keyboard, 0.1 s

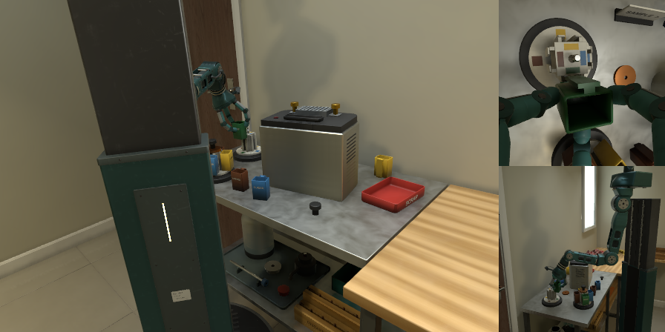R -76 334 1287, 38 93 -4, 27 -15 -95, 40, tips 0 -33 152, 31 18 152, -13 8 149. Base. Camera 470, -3 36 93, 100 9 0

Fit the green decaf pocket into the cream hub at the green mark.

> f4 x15
